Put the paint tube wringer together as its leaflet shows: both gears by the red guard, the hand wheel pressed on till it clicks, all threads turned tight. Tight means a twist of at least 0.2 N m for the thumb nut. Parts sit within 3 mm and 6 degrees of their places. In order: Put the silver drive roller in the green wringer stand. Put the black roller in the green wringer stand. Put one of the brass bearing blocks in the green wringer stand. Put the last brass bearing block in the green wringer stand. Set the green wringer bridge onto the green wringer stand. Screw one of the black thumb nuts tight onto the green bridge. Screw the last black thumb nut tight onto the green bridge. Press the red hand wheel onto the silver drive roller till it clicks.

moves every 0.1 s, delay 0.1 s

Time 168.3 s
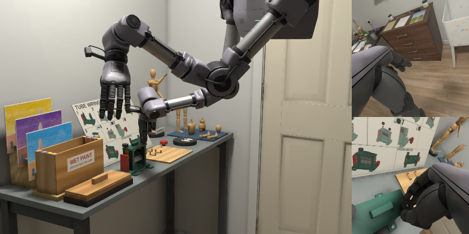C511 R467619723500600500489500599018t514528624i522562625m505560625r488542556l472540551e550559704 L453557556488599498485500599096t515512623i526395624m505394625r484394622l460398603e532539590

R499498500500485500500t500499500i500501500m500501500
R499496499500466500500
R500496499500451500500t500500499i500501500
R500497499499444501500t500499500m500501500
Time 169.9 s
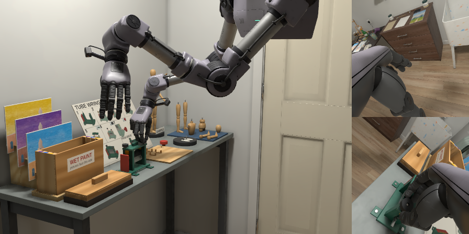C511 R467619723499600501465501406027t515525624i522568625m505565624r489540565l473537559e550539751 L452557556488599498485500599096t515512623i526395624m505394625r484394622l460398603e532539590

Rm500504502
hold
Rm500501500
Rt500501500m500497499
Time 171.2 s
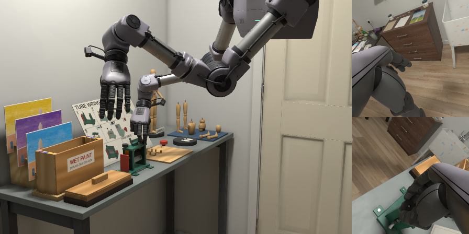C511 R468619722500600500484500401022t515527624i522562625m505565625r489540566l473537559e543541747 L453557556488599498485500599096t515512623i526395624m505394625r484394622l460398603e532539590

R499500500500503500500i499491497m500492497r500500497
R499500499500517500500t502520493i499490496m500490496r500500497l500500497
R499500499500532500500t502524492i499488496m500489496r500500497l500500498
R499500499500540500500t502526491i499487496m500488495r500500497l500500498
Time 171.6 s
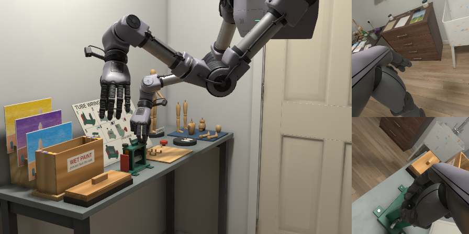C511 R468620723501600500469500405017t515530624i522561624m505563625r489540562l473537556e545541748 L453557556488599498485500599096t515512623i526395624m505394625r484394622l460398603e532539590

R498500500500542501500i499488496r500500497l500500498
R495501502501542501500t508531488i499489496m500485494r500501497l500501498
R494501504501543500500t510535485i499489495m500483493r500501497l500501498
R496502503501544499500t508538482i499485493m500481491
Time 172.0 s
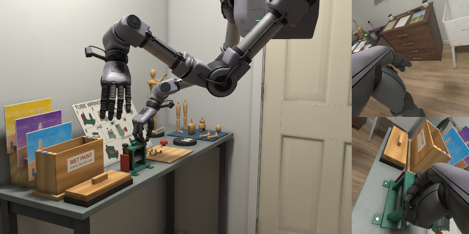C511 R468619721500600499421500438015t511530624i521557624m505564625r488541558l473538553e559541750 L453557556488599498485500599096t515512623i526395624m505394625r484394622l460398603e532539590

R496501504502544500500r500501498l500501499
R496501504502544500500i499486494l500501499
R497501505502543500500m500479490r500502499
R497501506502543499500
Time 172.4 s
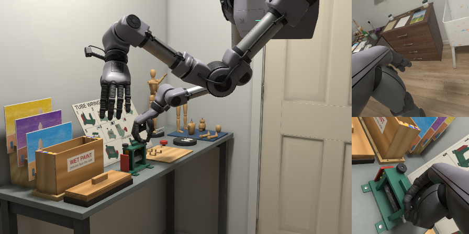C511 R467619721500600498400500496014t507530623i521555623m505565625r488542556l472539552e568549737 L453557555488599498485500599096t515512623i526395624m505394625r484394622l460398603e532539590

R498501507502540499500t513537483i499488495l500501499
R500500507502526500500
R501500507502512500500t516538482i499491495
R501501507502503499500
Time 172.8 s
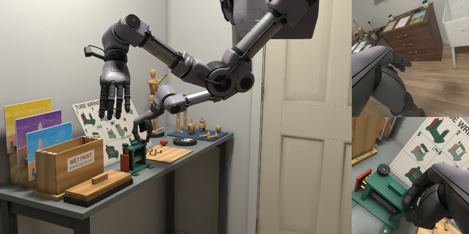C511 R466619721499600498408500539014t506530623i521553623m505565625r488543555l472540551e569554724 L452557555488599498485500599096t515512623i526395624m505394625r484394622l460398603e532539590

R502501508t509536483i499492496m500478489
Rt503526490i500495498m500483492
R503499509502498498500t500509498i500499500m500494498
R503498509502493498500t499500500i500501500m500500501
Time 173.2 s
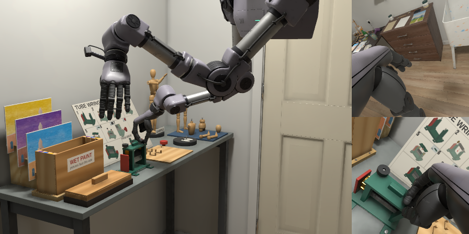C511 R466619720499600498408500540010t514533623i521551622m505565625r488543555l472540551e568555723 L452557555488599498485500599096t515512623i526395624m505394625r484394622l460398603e532539590

R503497509502481499500t499500500m500501500
R503497508501469499500t499500499i500500499
R503500506501462499500i500500499m500501499
R503504504501463500500t498499499i500500499m500503500
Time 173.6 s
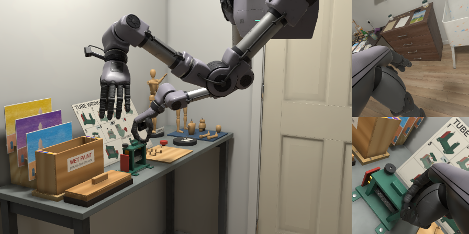C511 R466618721500600499400500509017t516529624i521556623m505566625r488543555l472540551e569552730 L452557556488599498485500599096t515512623i526395624m505394625r484394622l460398603e532539590

R502505503501476500500t497496500i501506501m500505500r500499503l500499502
Ri501511502m500503500r500499505l500499504
R502503502500498499500t499498500i501513503m500501500r500499505l500499504
Rt501499500i501511502m500498500r500499505l500499505
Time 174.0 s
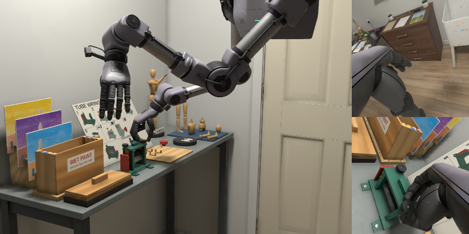C511 R467619722500600500402500482027t513525624i522564624m505570625r488542559l473539554e568548738 L452557556488599498485500599096t515512623i526395624m505394625r484394622l460398603e532539590

Rt501500501i501506502r500499505l500499504
Rt501501501i500502501r500498505l500499504
Rt501505501i500497501m500496500
R499501499t501506500i500495500m500495500
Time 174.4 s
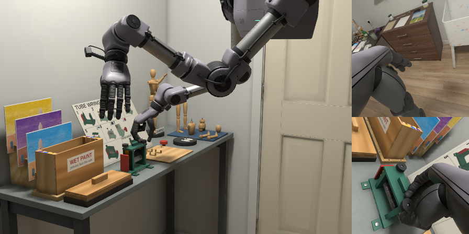C511 R467619723500600500402500481028t514525625i522568625m505568625r489540566l473538559e568547739 L453557556488599498485500599096t515512623i526395624m505394625r484394622l460398603e532539590

Rt500506500i499494500m500495500
Rt500501500i499494500m500495500
Ri500496500m500499500
Rt502517495i499493497m500493497r500500499l500500499
Rt504533487i499487494m500487493r500500497l500500497
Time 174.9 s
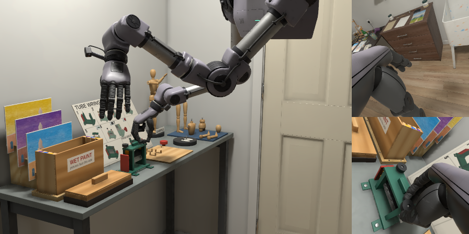C511 R466619722500600500402500481021t514527625i522562626m505563626r489540566l473538559e567548739 L452557556488599498485500599096t515512623i526395624m505394625r484394622l460398603e532539590

R501501500500502500500t506542479i498481491m500481490
R500500500500516500500t505540480r500500497l500500498
R499500500500532500500t505539481r500500497l500500498
R498501501501541500500m500480490r500500497l500500498
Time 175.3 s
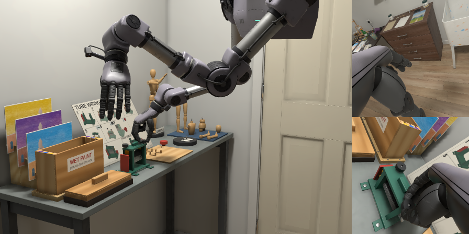C511 R467620722500600499400500490017t513531624i522561625m505563625r489540563l473538557e568549736 L453557556488599498485500599096t515512623i526395624m505394625r484394622l460398603e532539590

R498500502501540500500t510539481i499482493r500500497l500500498
R499500503501525500500
R500500504501511500500t517539481i499485494m500479490r500501497l500501498
Rt520540480l500501498
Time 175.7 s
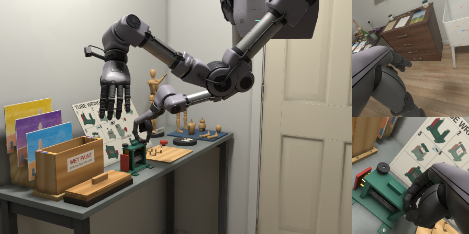C511 R466620721500600499408500538015t504531623i521558624m505564625r489540559l473538554e569554724 L453557555488599498485500599096t515512623i526395624m505394625r484394622l460398603e532539590

hold
R501500504501504499500t520540480m500478489r500501499l500501498
R500500504500520499500
R500500505500534499500t520540480r500501499l500501499
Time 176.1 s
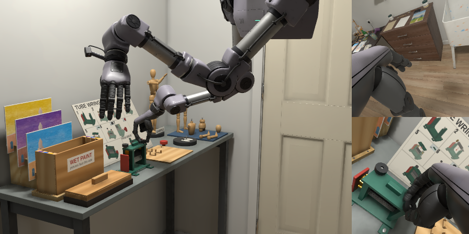C511 R466620721500600500409500542015t506531623i521558624m505564625r488541557l473539552e568555722 L453557556488599498485500599096t515512623i526395624m505394625r484394622l460398603e532539590

R501500504501527499500
R501500504501512499500t521541479r500501499l500501500
hold
hold
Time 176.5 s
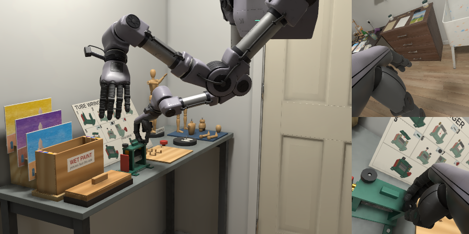C511 R466620722500600499427500568016t507530624i521559624m505564625r488542556l472540551e565557715 L452557556488599498485500599096t515512623i526395624m505394625r484394622l460398603e532539590

R502500504501502500500t515532487i499488495m500483492
Rt506512498i500496499m500494498
Rt500499500i500501500m500500501
Rm500501500
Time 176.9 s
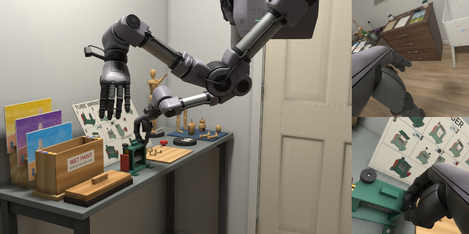C511 R466620722499600500427500568017t507530624i522559624m505564625r488543556l472540551e565557715 L452557556488599498485500599096t515512623i526395624m505394625r484394622l460398603e532539590

hold
Rt500500499i500499499m500502499
Rt500498500i500501500m500503500
Rt502494500i501506500m500506500r500499503l500499502
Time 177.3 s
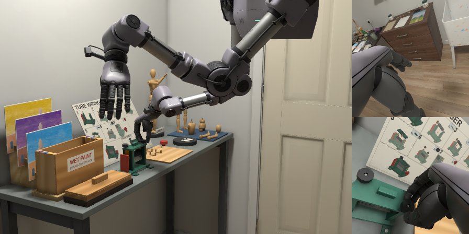C511 R466620723500600500428500569021t507527624i522562625m505565625r488543556l472540551e565557715 L452557556488599498485500599096t515512623i526395624m505394625r484394622l460398603e532539590

Rt505492500i501512500m500509500r500498506l501498505
Rt506492500i501513500m500510500r500497507l501498506
Ri501507500m500506500r500499506l500499505
Rt503498500m500501500r500500504l500499503
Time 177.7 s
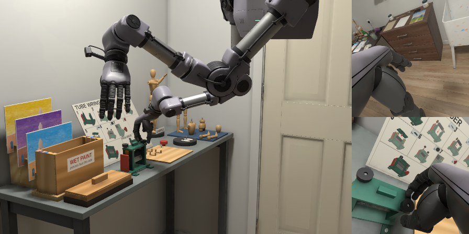C511 R466620723500600500428500569039t512520624i523573625m505575625r489540561l473538556e565557715 L453557556488599498485500599096t515512623i526395624m505394625r484394622l460398603e532539590

R501498501t501500500r500500503l500500502
R506489506501499499500
R513481516504498497500m500499500l500500501
R517488533508496495500
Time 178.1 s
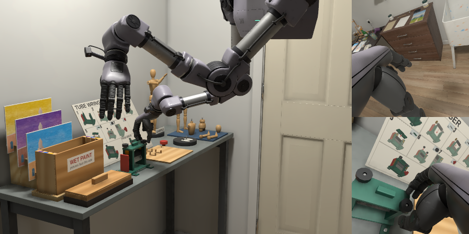C511 R467618724500600500428500569043t515518624i523575625m505576625r489540566l473538559e566557717 L452557556488599498485500599096t515512623i526395624m505394625r484394622l460398603e532539590

R516502547510494494500
R511510556511493493500
R508512559511494492500
R506512558511494492500
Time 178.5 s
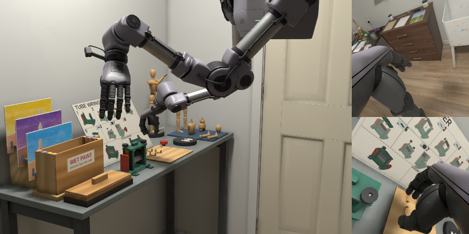C511 R474617742508599514422497563042t515518624i523575625m505575625r489540566l473538559e569551731 L453557556488599498485500599096t515512623i526395624m505394625r484394622l460398603e532539590

R506513558512494492500
R508515557511494493500
R509517556510495493500
R510519556510496493500
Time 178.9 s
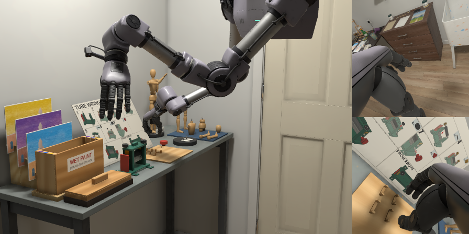C511 R477622767517594530417497556042t515518624i523575625m505575625r489540566l473538559e565546742 L452557556488599498485500599096t515512623i526395624m505394625r484394622l460398603e532539590

R511520555510496493500
R511521553509496493500
R512520549508496493500
R507513531506498496500
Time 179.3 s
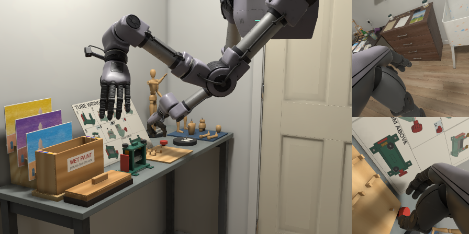C511 R482630791525586544414500550042t515518624i523575625m505575625r489540566l473538559e559544745 L453557556488599498485500599096t515512623i526395624m505394625r484394622l460398603e532539590

R503505512
R500502500
hold
hold
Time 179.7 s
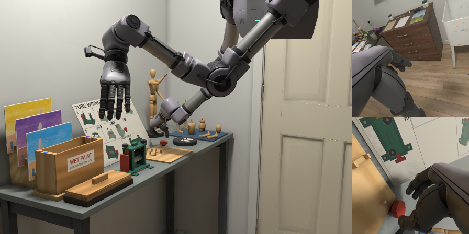C511 R484634800527583549413500549042t515518624i523575625m505575625r489540566l473538559e555545744 L453557556488599498485500599096t515512623i526395624m505394625r484394622l460398603e532539590

hold
R500500500
R500502502t500498500i500502500m500503500
R500511510
R501521518m500502500
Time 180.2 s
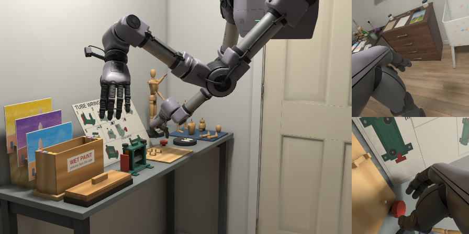C511 R484634800527583549413500549044t514517624i523576625m505577625r489540566l473538559e554545744 L453557556488599498485500599096t515512623i526395624m505394625r484394622l460398603e532539590

R502523519
R505520514
R505513506
hold
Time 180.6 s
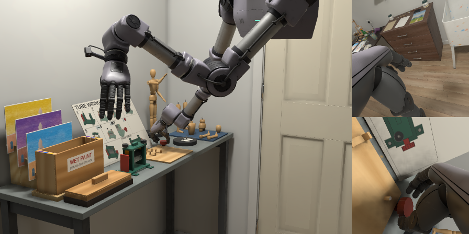C511 R485643807528583549413500549046t514516624i523577625m505578625r489540566l473538559e542547739 L452557556488599498485500599096t515512623i526395624m505394625r484394622l460398603e532539590

hold
hold
Rt501502500i500499500m500498500
Rt501505500i500496500m500495500
Rm500495500
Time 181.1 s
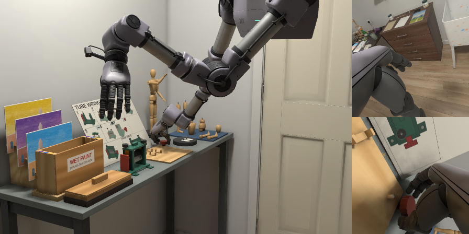C511 R486644807527583549413500549045t515517624i523577625m505577625r489540566l473538559e540547738 L453557556488599498485500599096t515512623i526395624m505394625r484394622l460398603e532539590

Rt500504500i500496500m500495500
Rt500503500i500496500m500495500
Rt500503500m500495500
Rt500499500i500497500m500500499
Ri500501500m500499499
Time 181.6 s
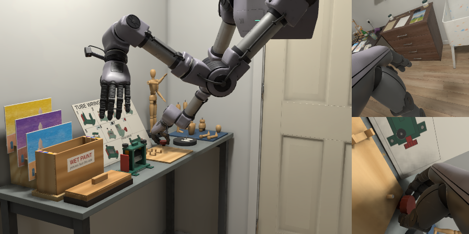C511 R486644807527583549413500549035t515521624i523571625m505571626r489540566l473538559e540547738 L453557556488599498485500599096t515512623i526395624m505394625r484394622l460398603e532539590

Rt500509499i500498500m500495499r500500499l500500499
Rt501518497i500494499m500491498r500500497l500500497
R500498501t502523495i499490498m500489497
R499488500499500500500t502521495r500500497l500500498
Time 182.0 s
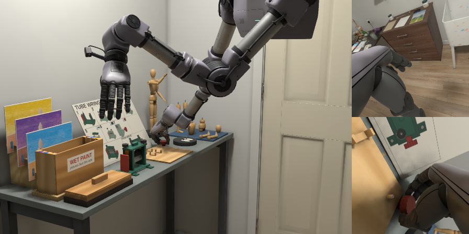C511 R486644807527583549413500549034t515522624i523571625m505571625r489540565l473538558e540547738 L453557556488599498485500599096t515512623i526395624m505394625r484394622l460398603e532539590

R500478498498501500500t502521494i499489498m500487496r500500497l500500498
R502474489494503499500l500500498
R502473478488506498500r500500497l500500498
R502473470483508498500
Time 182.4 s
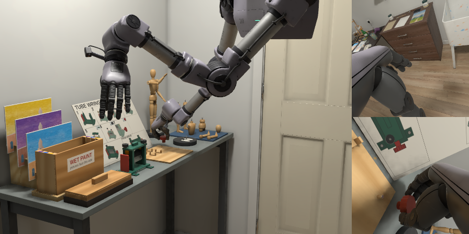C511 R486636805528585545414502550032t515523624i523570625m505570626r489540561l473538555e551544744 L453557556488599498485500599096t515512623i526395624m505394625r484394622l460398603e532539590

R498480462475508501500r500501497l500501498
R491490453466508505500
R486496447460508507500
R484498445458508509500r500501499l500501498
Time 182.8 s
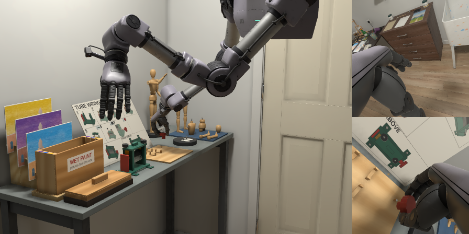C511 R485629788529595511419519555032t515522624i522569625m505570626r488541558l473538553e560535756 L453557556488599498485500599096t515512623i526395624m505394625r484394622l460398603e532539590

R485502448460507511500
R486506450462507513500
R486507457468508515500r500501499l500501499
R489509467477508515500
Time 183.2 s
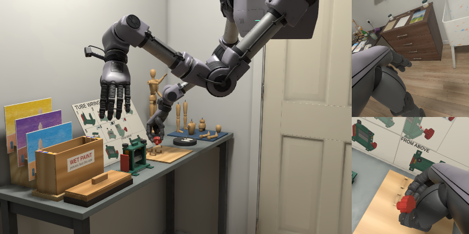C511 R479630763514588454419537546032t515522624i522569625m505570626r488542557l472539551e558531760 L453557556488599498485500599096t515512623i526395624m505394625r484394622l460398603e532539590

R492511474483507515500
R494512476485506515500
R493513475486507516500
R491514472486507516500
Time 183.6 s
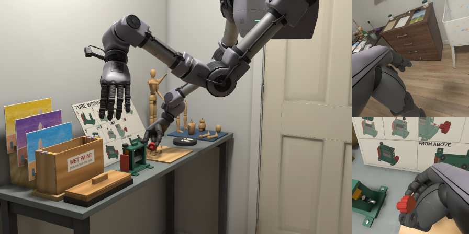C511 R474634749491572431416532544032t515523624i522569625m505570626r488543556l472540550e556535756 L453557556488599498485500599096t515512623i526395624m505394625r484394622l460398603e532539590

R490513471487507516500
R492507480492505512500
R496503492
Rt501518496i499492498m500489497
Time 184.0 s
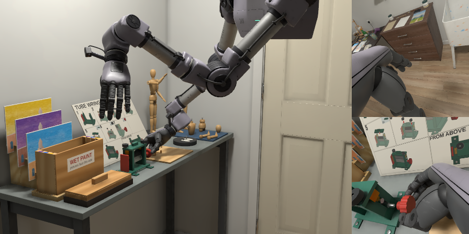C511 R470638738471555422414521547032t515522624i522569625m505570626r488543556l472540550e550542748 L452557556488599498485500599096t515512623i526395624m505394625r484394622l460398603e532539590

R499500500499500500500t501515496i500494498m500491497
hold
hold
R501500498499502500500t501516497
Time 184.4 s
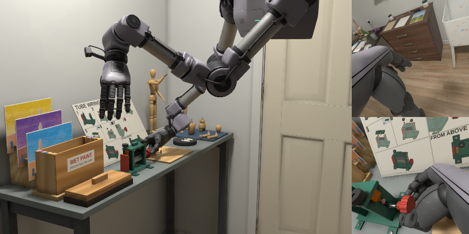C511 R470638738470554422414521547033t515522624i523569625m505570626r488543556l472540550e549542747 L453557556488599498485500599096t515512623i526395624m505394625r484394622l460398603e532539590

R500501496498504501500
R499501494
R497500493499502501500
hold
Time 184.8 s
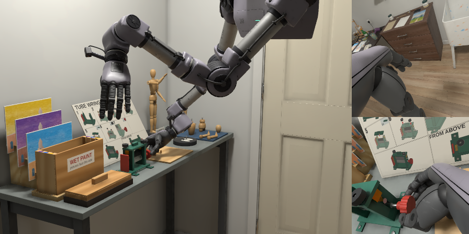C511 R470638737467553422416521550033t515522624i522569625m505570626r488543556l472540550e550543746 L453557556488599498485500599096t515512623i526395624m505394625r484394622l460398603e532539590

R498500496t503517496i500493499
Rt503519496i499492499m500490497
Rt503521494i499491498m500489496
R498500497t504522494m500488496
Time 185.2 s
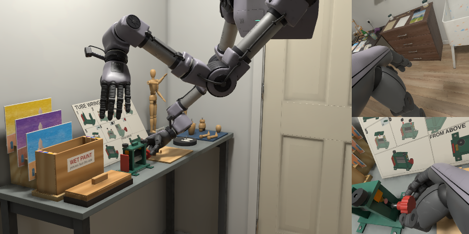C511 R470638736466553422416521551033t514522624i522569625m505570625r488543556l472540550e550543746 L453557556488599498485500599096t515512623i526395624m505394625r484394622l460398603e532539590

R500500500
R502500504
R502500504
Rt501515497i500494499m500491498
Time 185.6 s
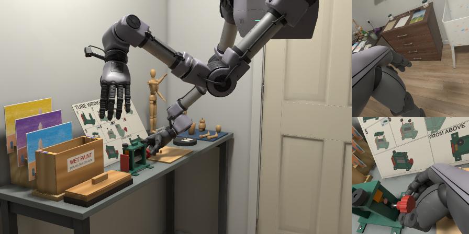C511 R470638737466552422416521551032t516522624i522569625m505570625r488543556l472540550e550543746 L453557556488599498485500599096t515512623i526395624m505394625r484394622l460398603e532539590

hold
hold
R499500499m500491497
R498500497501499500500
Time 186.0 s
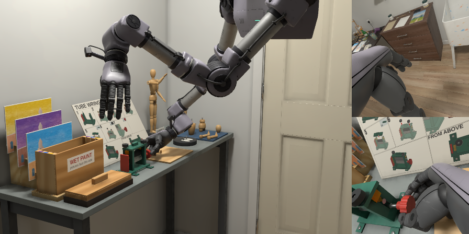C511 R470638737466552422416521551033t516522624i523570625m505570626r488543556l472540550e550543746 L453557556488599498485500599096t515512623i526395624m505394625r484394622l460398603e532539590

R496500495
R496501495
R496500493500500499500t501517496i500493498
R495500491t502519495i499492498m500490496
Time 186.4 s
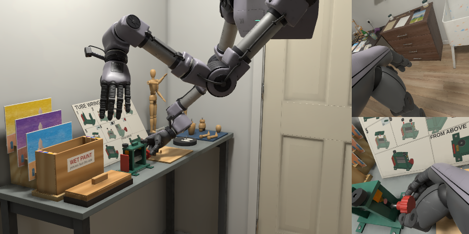C511 R469638737467553422416521550033t515522624i522569625m505570626r488543556l472540550e549543746 L453557556488599498485500599096t515512623i526395624m505394625r484394622l460398603e532539590

Rt503521495i499491498m500488496
Rt505522495
hold
hold
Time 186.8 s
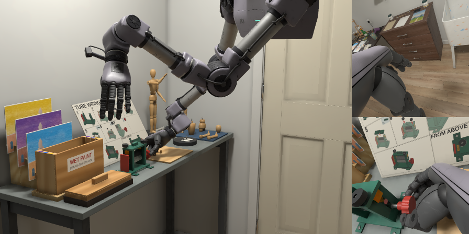C511 R469638736467554423416521550032t513522624i522569625m505570626r488543556l472540550e550543746 L453557557488599498485500599096t515512623i526395624m505394625r484394622l460398603e532539590

R498500496
R500500500
R500500500
hold
